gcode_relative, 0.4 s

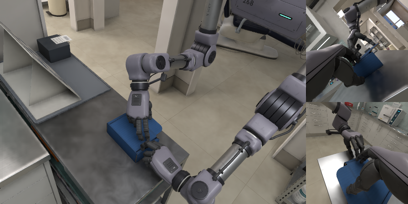R 425 -112 78, -18 24 -95, 83 56 -2, 84, tips 14 -2 124, 25 96 125, 5 98 125, -11 40 66, -27 38 59. L 487 -39 43, 1 -73 -68, 8 68 -73, 44, tips 15 -17 125, 23 -76 125, 5 -76 125, -11 -40 66, -27 -38 59. Base. Camera 858 199 697, -60 -43 -68, -68 72 15

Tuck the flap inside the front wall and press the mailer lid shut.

T1 G91 G1 X-1.1 Y-2.7 Z-11.6 A7.4 B-10.7 C-5.2 S84.3
T1 M100 (middle) 0.0 -1.5 0.0
T2 G91 G1 X0.0 Y0.0 Z0.0 A0.0 B0.0 C0.0 S28.7
